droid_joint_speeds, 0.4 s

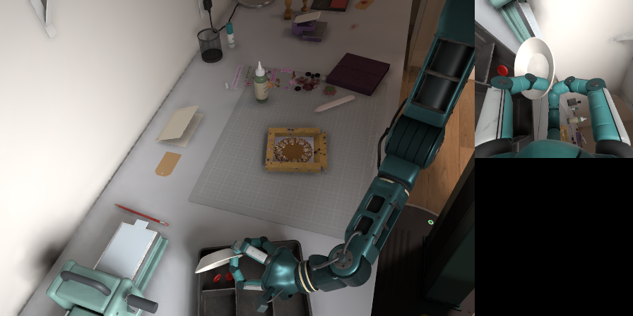R joints -72 25 46 -71 -48 152, 439 398 854, 97 -22 -5, -14 -76 63, 5, tips 0 -18 138, 6 3 134, -7 4 134. Torso joints 689. Camera 228 733 1596, 29 -59 -75, -94 -33 -11

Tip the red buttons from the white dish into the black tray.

[0.00, -0.03, 0.07, 0.05, 0.00, -0.05, 1.00, 0.000, 0.000, 0.000, 0.000, 0.000, 0.000, 0.000, 0.000, 0.000, 0.000]
